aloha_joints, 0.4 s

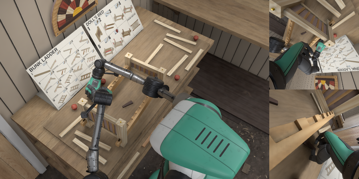R joints 76 29 -40 32 87 -90 -112, 650 -295 19, 26 5 -97, -18 98 0, 12, tips 17 27 107, 18 66 107, 7 43 74, -10 40 66, -22 39 59. L joints 97 5 -62 87 68 -79 -124, 554 -172 310, 80 -54 -25, 40 18 90, 16, tips 17 -25 106, 17 -69 108, 7 -44 74, -10 -40 66, -21 -39 60. Torso joints 211. Base. Camera 111 422 1320, 21 -54 -82, -93 -36 0
[1.693, 0.091, -1.077, 1.512, 1.183, -1.378, -2.171, 0.17, 0.017, -0.025, 0.106, 0.017, -0.069, 0.108, 0.007, -0.044, 0.074, -0.010, -0.040, 0.066, -0.021, -0.039, 0.060, 1.335, 0.506, -0.691, 0.563, 1.514, -1.567, -1.948, 0.13, 0.017, 0.027, 0.107, 0.018, 0.066, 0.107, 0.007, 0.043, 0.074, -0.010, 0.040, 0.066, -0.022, 0.039, 0.059, 0.211, 0.000, 0.000, 0.000]

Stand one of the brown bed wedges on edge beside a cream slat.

[1.693, 0.091, -1.077, 1.512, 1.183, -1.378, -2.171, 0.16, 0.017, -0.025, 0.107, 0.017, -0.069, 0.108, 0.007, -0.044, 0.075, -0.010, -0.041, 0.065, -0.021, -0.039, 0.060, 1.328, 0.498, -0.691, 0.545, 1.510, -1.556, -1.964, 0.13, 0.017, 0.027, 0.106, 0.018, 0.067, 0.107, 0.007, 0.043, 0.074, -0.009, 0.040, 0.066, -0.021, 0.039, 0.059, 0.211, 0.000, 0.000, 0.000]
